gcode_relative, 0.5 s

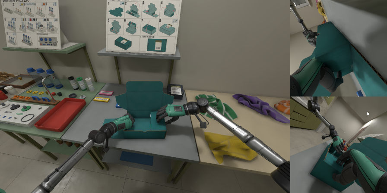R 473 -66 75, 5 46 -89, -7 89 46, 35, tips 15 22 125, 21 73 126, 4 71 124, -13 72 122, -28 74 109. L 512 141 51, 93 6 -35, -7 100 0, 0, tips 18 -36 107, 19 -50 108, 7 -45 62, -10 -43 56, -22 -42 51. Base. Head 4 38. Camera 100 6 560, 77 6 -63, 7 -100 0

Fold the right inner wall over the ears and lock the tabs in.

T1 G91 G1 X-0.7 Y4.9 Z-18.9 A-19.5 B-1.3 C0.2 S33.6
T1 M100 (thumb) 0.9 0.8 -0.9
T1 M100 (index) 0.1 -0.7 -1.0
T1 M100 (middle) 0.0 0.1 1.0
